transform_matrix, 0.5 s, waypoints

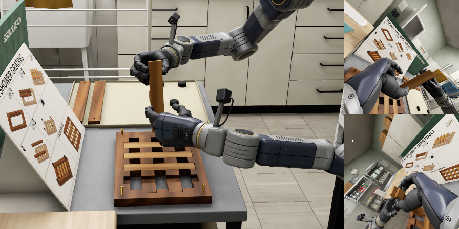R 502 -44 1124, 0 100 -1, 100 0 0, 28, tips 15 26 124, 23 68 125, 6 68 125, -10 43 56, -22 42 51. L 499 62 1069, 0 -100 -3, -100 0 1, 26, tips 15 -19 124, 15 -76 125, 6 -44 73, -10 -40 65, -22 -39 59. Base. Camera 733 1140 1545, -21 -89 -41, -98 22 2
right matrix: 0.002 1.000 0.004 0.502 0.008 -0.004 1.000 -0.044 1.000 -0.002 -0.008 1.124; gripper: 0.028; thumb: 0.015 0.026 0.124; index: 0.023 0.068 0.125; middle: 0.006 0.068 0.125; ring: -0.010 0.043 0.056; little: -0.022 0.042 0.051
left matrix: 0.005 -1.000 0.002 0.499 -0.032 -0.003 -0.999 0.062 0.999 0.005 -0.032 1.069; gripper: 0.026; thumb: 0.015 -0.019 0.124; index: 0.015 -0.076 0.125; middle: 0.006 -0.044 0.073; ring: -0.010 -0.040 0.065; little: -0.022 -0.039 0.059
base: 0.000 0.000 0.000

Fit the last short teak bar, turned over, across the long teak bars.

right matrix: 0.002 1.000 0.004 0.502 0.007 -0.004 1.000 -0.045 1.000 -0.002 -0.007 1.124; gripper: 0.013; thumb: 0.016 0.036 0.122; index: 0.023 0.063 0.124; middle: 0.006 0.063 0.123; ring: -0.011 0.042 0.056; little: -0.022 0.041 0.051
left matrix: 0.029 -0.999 0.026 0.500 -0.195 -0.031 -0.980 -0.014 0.980 0.023 -0.196 1.067; thumb: 0.015 -0.019 0.125; index: 0.015 -0.075 0.125; middle: 0.006 -0.044 0.074; ring: -0.010 -0.040 0.066; little: -0.021 -0.039 0.060
